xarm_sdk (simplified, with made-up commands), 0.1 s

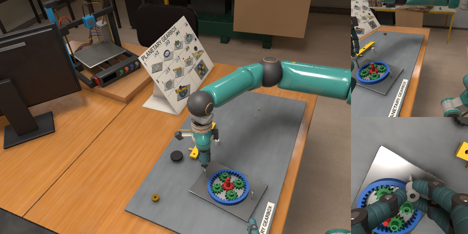R 591 -113 839, 0 0 -100, 15 -99 0, 4, tips 0 -10 145, 12 11 147, -12 10 147. L 374 170 958, -4 -96 -26, -100 5 -5, 126, tips 0 75 145, 12 -74 147, -12 -74 147. Base. Camera 474 504 1575, 22 -73 -65, -97 -20 -12
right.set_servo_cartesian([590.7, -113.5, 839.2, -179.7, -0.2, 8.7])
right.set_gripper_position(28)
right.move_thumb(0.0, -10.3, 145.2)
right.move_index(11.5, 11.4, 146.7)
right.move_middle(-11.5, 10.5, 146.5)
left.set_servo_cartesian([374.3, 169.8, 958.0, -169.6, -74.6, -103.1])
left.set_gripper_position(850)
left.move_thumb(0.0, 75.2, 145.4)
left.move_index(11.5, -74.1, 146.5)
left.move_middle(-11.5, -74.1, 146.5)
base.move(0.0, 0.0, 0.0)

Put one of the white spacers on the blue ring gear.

right.set_servo_cartesian([590.8, -112.7, 836.2, -180.8, -0.4, 8.7])
right.set_gripper_position(0)
right.move_thumb(0.0, -2.3, 141.6)
right.move_index(11.5, 4.5, 144.1)
right.move_middle(-11.5, 3.5, 143.5)
base.move(-0.1, -0.2, 0.0)
